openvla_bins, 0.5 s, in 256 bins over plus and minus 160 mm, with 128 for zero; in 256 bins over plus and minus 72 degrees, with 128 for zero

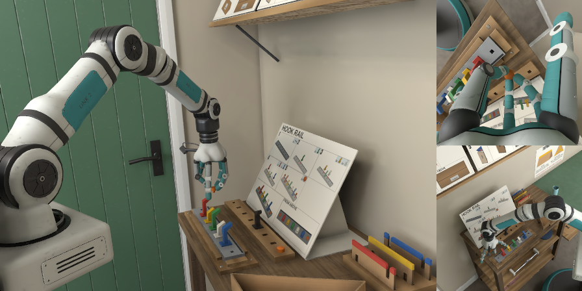R -16 130 1341, 8 96 25, 98 -13 17, 15, tips 0 -14 146, 100 -33 140, 10 13 147, -9 13 147, -98 -32 140. Base. Camera 548, -7 -97 -24

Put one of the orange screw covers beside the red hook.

102 163 119 128 128 128 0 128 128 128 128 128 128 128 128 128 128 128 128 132 129 130 128 128 128
